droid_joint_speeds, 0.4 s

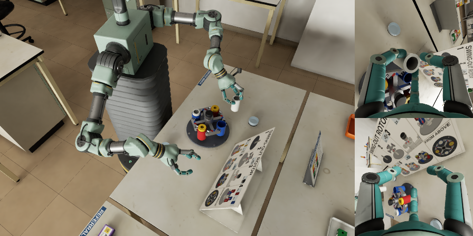R joints -5 58 20 109 -125 67 -31, 505 -470 230, 78 25 -58, -55 -18 -82, 63, tips 0 -39 147, 35 20 147, -35 20 147. L joints 89 13 -102 95 66 -75 -79, 629 -40 220, 65 -20 -74, 71 -21 68, 38, tips 0 23 144, 27 -11 146, -27 -11 145. Torso joints 443. Base. Camera 644 -963 1159, -23 59 -78, 95 31 -4

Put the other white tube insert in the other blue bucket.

[0.00, 0.00, 0.00, 0.00, -0.01, 0.00, 0.01, 0.55, 0.000, 0.000, 0.000, 0.000, 0.000, 0.000, 0.000, 0.000, 0.000, -0.03, -0.42, -0.01, -0.14, 0.04, -0.18, 0.23, 0.84, 0.000, 0.000, 0.000, 0.000, 0.000, 0.000, 0.000, 0.000, 0.000, 0.000, 0.000, 0.000, 0.000]
